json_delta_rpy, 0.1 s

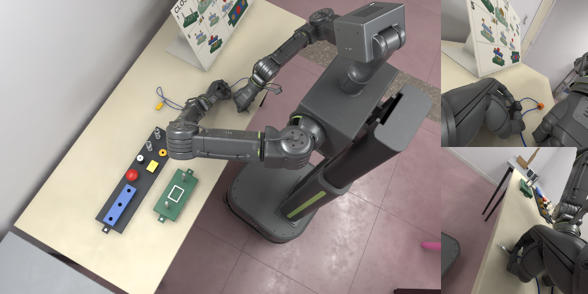R 315 18 -2, 0 0 -100, 19 98 0, 0, tips 14 33 90, 16 43 92, 6 38 54, -8 35 48, -18 35 43. L 398 0 28, -59 -70 -40, -78 63 5, 7, tips 15 -25 91, 15 -51 92, 5 -38 52, -9 -36 47, -18 -35 43. Base. Camera 80 643 1292, 15 -32 -94, -79 -60 8

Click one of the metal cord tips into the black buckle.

{"right": {"position": {"x": -0.1, "y": -2.0, "z": 8.0}, "rotation": {"roll": -0.2, "pitch": -0.9, "yaw": 0.0}}, "left": {"grip": 0.00}}
